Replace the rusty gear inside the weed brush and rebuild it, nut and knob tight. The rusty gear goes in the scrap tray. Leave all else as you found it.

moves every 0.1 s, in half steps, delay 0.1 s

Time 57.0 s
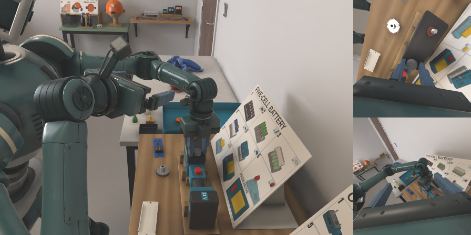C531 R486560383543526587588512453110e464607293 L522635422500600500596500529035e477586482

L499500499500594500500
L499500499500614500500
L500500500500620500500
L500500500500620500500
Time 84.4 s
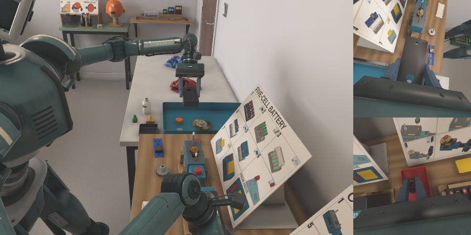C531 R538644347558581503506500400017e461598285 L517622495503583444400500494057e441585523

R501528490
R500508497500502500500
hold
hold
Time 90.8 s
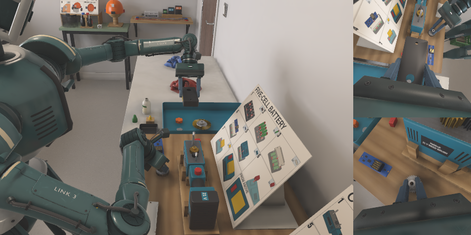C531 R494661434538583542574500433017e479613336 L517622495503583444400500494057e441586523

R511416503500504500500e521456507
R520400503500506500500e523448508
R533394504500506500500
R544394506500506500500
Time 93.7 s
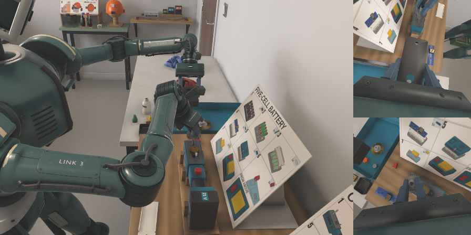C531 R520628444541583538569500427017e486594349 L517622495503583444400500494057e441585523

R499536499
R499534499
R500528500
R500522500
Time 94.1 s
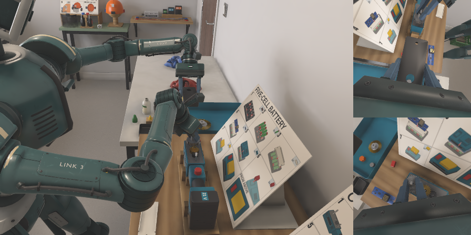C531 R520635444541583538569500427017e485598349 L517622495503583444400500494057e441585523

hold
R499504499
hold
hold
R500504500499500501515
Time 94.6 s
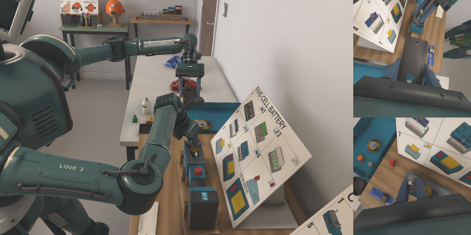C531 R520637444541583539569500427017e485599348 L517622495503583444400500494057e441585523

hold
hold
hold
R497492503
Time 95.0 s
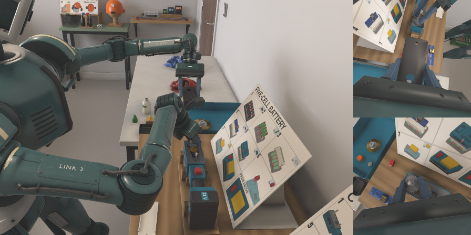C531 R520637443540583539568501427032e485599349 L517622495503583444400500494057e441585523

R499468501
R501448490499502499540
R498446470500506500540
R498456439499510501540 L500500486
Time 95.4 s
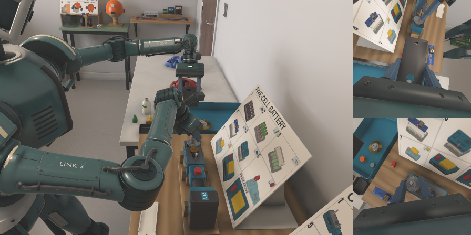C531 R519630442541583538568500427041e486594347 L517622495503583444400500494057e441585523

R497468402499514501540 L502500460
R497474380500518503533 L503498428
R497478371499518504500 L504498398
R495478370497518503500 L504498381e525504485
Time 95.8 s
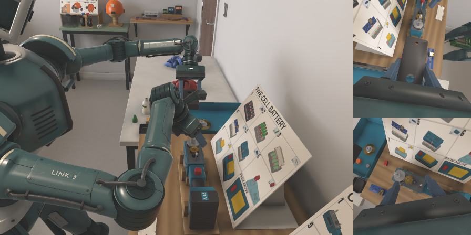C531 R519623421544584533559501420077e485593327 L518622484503583444400500494057e443586522

R495478370499518501500 L505498374e534500480
R495476370499518501500 L505496371
R495478370499518501500 L505496371
R497478371499518501500 L504502378
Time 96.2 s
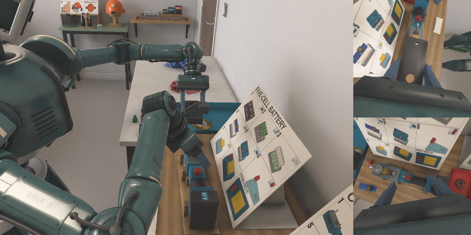C531 R518618393547584526548500412088e478591304 L519621456503583444400500494057e451587516

R497478369499518501500 L504510390
R497478374499518501500e434476408 L504524418
R495480384499516501500 L502544458
R496484410500512500500 L500550489
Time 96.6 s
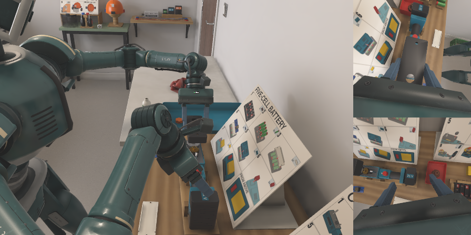C531 R517613366550585520537500407088e464587285 L521625435503583444400500495057e458590509

R498488439500508500500 L500544500
R498494465 L501528501
R500498486499502501500 L501512501
R500500497500502500500
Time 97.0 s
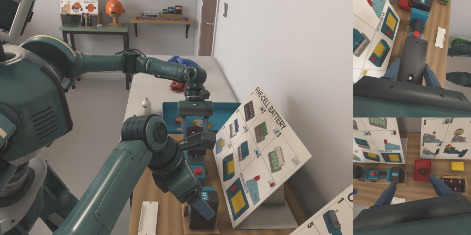C531 R517611354551585517532500405088e458586279 L521633435503582444400500494057e458593509

L500500500
L500500500
hold
hold
L499512499
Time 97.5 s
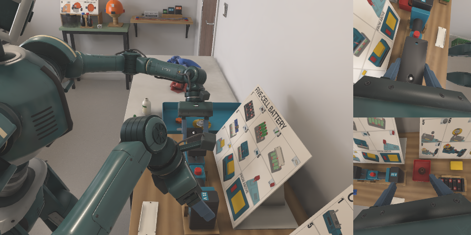C531 R517611354551584517531500405088e458586279 L521633435503583444400500494057e458593509

L499522499500498500500
L499524499
L500518500
L500510500
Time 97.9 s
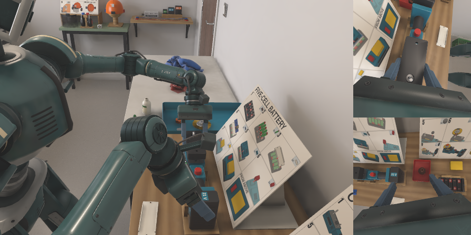C531 R517611354551584517531500405088e458586279 L521637435504583444400500494057e457595509

hold
hold
L500504500
L500506500
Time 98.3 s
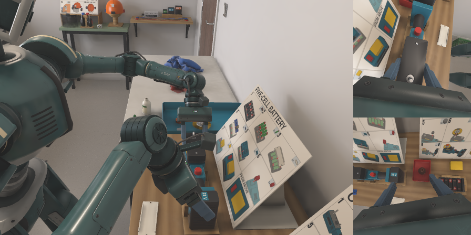C531 R517611354551584517531500405088e458586279 L521639435504583444400500494057e457595509

L500506500
hold
hold
hold
L500506500
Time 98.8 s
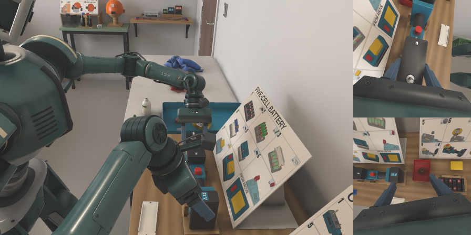C531 R517611354551584517531500405088e458586279 L521639435504583444400500494057e457596509

L500512500
L500510500
hold
hold
L500504500500500500523
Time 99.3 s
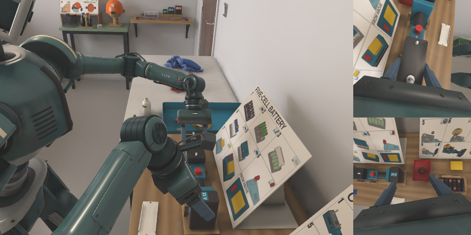C531 R517611354551584517531500405088e458586279 L521641435504583444400500494057e457596509

hold
hold
hold
hold
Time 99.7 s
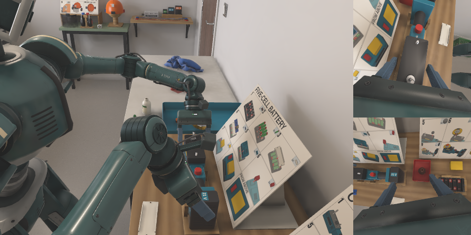C531 R517611354551584517531500405088e458586279 L521641435504583444400500494080e457596509

hold
L500488500
L500466500
L499452504501494504475
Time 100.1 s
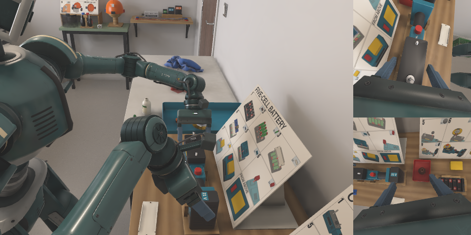C531 R517611354551584517531500405088e458586279 L521638435504583444400500494080e457595509

L497454511506486511500
L496468530510478515500
L494482555513470518500e485470521
L491494569512466520500
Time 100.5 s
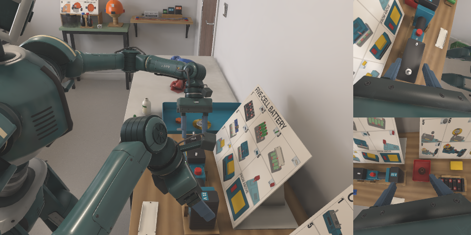C531 R517611354551584517531500405088e458586279 L520631441504586450403491477055e456590511

L491502569512468520500
L491520575514464520500
L490536591517454522500
L487548602519446524500
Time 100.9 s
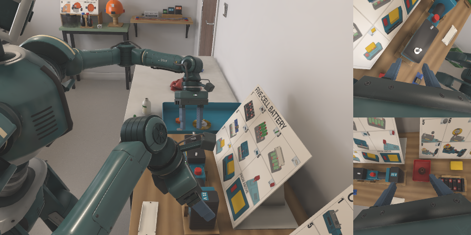C531 R517611354551584517531500405088e458585279 L517634458503591459416480449055e450587517

L488554611522442524500
L486556612522440521500
L486556612522438521500
L486556612521438518500
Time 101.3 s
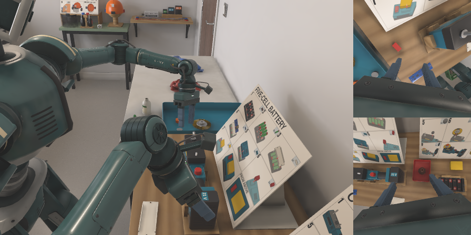C531 R517611354551584517531500405088e458585279 L514646483502597475451479416055e443587522

L488556611523438514500
L488558608523438511500
L489560603523438508500
L489558589520446505500e494504503
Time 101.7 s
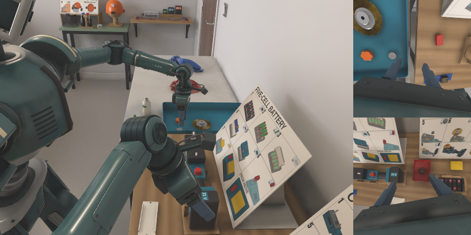C531 R517611354551584517531500405088e458585279 L511659506500600492496492400055e438589524

L493546568514458503500
L495530543510472501500
L497514517506488500500
hold
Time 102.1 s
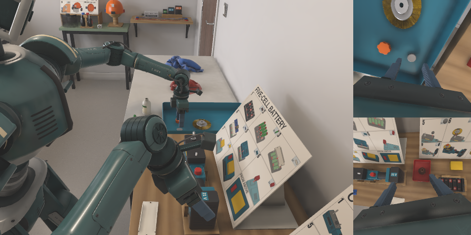C531 R517611354551584517531500405088e458585279 L509666516500600500518500402055e438590524

hold
hold
hold
L500520500500500500492
L500540500
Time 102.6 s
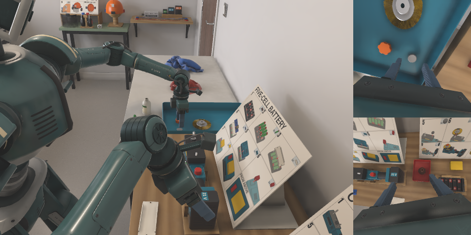C531 R517611354551584517531500405088e458585279 L509666516500600500518500402055e438590524

L500544500
L501536499
L500528500
L500524500
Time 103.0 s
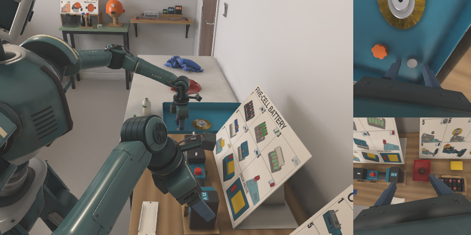C531 R517611354551584517531500405088e458585279 L509675516500600500518500402053e440593522

L500514500
hold
hold
L500500500500500500460
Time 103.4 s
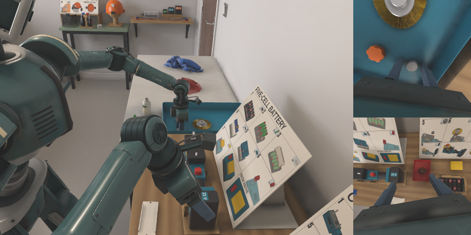C531 R517611354551584517531500405088e458585279 L509677516500600500518500402047e440594522

L500500500500500500460
L500500500500500500462
hold
hold
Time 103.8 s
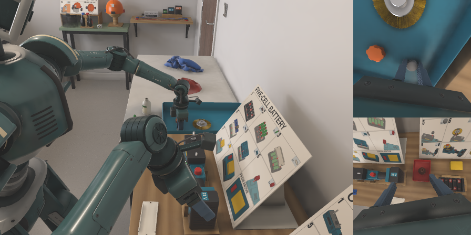C531 R517611354551584517531500405088e458585279 L509677516500600500518500402026e440594522

hold
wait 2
L500472494500488500500
L501442484500476500500
L504430465500468500500
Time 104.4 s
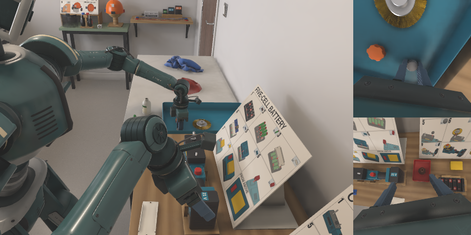C531 R517611354551585517531500405088e458585279 L509673515500600500524500403026e439592523

L506432445499462501500
L509430425500456503500
L510428412501450501500
L510430404500448500500
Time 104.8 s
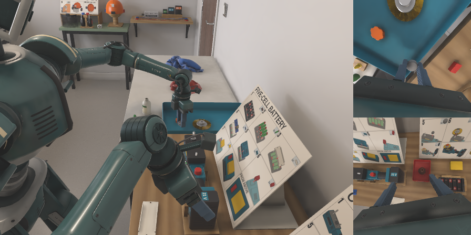C531 R517611354551584517531500405088e458585279 L511658502500600500552500414026e441588522

L511432399500448500500e539482480
L513436398499448501500
L511436397499446501500
L511438397500446500500
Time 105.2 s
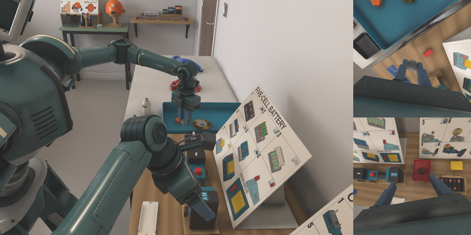C531 R517611354551585517531500405088e458585279 L514643480500600500580500441026e451585517

L511438397500448500500
L513440395500448500500
L511444394500446500500
L512454389500446500500
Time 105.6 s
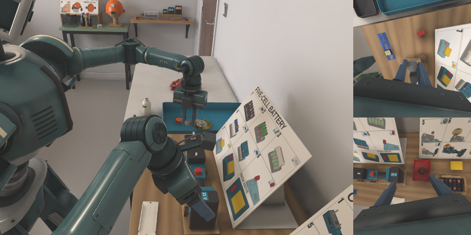C531 R517611354551584517531500405088e458585279 L517630457500600500597500476026e463582506

L515466387499446501500
L514478385499448501500e551480421
L512484392500452500500e543484422
L509488414501462499500
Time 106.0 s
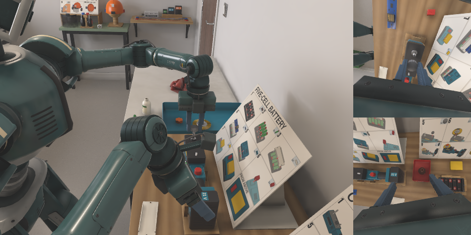C531 R517611354551585517531500405088e458586279 L520623433500600500599500515026e475578488

L506494439499474499500
L505498469499486499500
hold
hold
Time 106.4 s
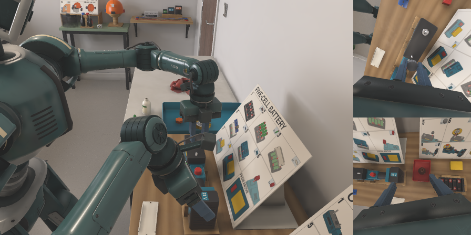C531 R517611354551584517531500405088e458585279 L522622422500600500595500531026e478578481

hold
hold
L499528501
L499552501500498500500
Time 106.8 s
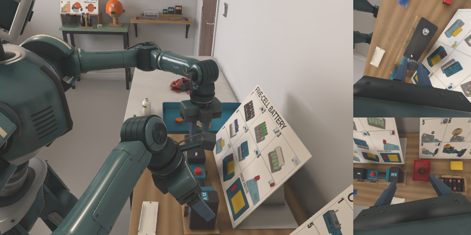C531 R517611354551584517531500405088e458585279 L522622422500600500595500531026e478579482

L499556501
L501544501
L500530500
L500520500
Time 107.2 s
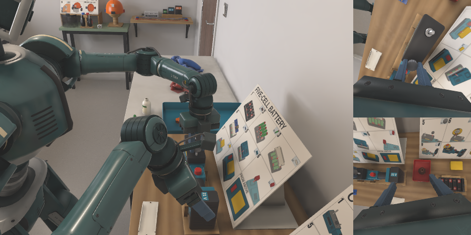C531 R517611354551584517531500405088e458585279 L521633422500600500595500532026e477584482

L500512500
L500504500
hold
hold
L501502501499550501500
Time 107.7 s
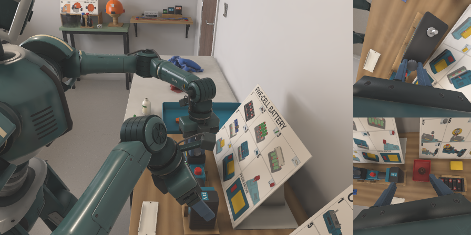C531 R517611354551584517531500405088e458585279 L521635422500600500595500532026e477584482

L500502500499600501500
L500502500500618500500
L500502500500620500500
L500502500500620500500
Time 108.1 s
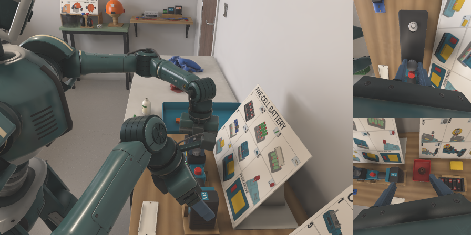C531 R517611354551584517531500405088e458585279 L521635422500600500594500465026e477583483

L500502500500620500500
L500502500500622500500
L500502500500622500500
L500502500500620500500
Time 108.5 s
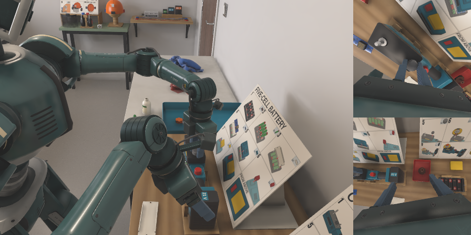C531 R517611354551584517531500405088e458585279 L521635422500600499531499405026e477583482

L500502500500620500500
L499502501500620500500
L499502501500620500500
L500502503500620500500
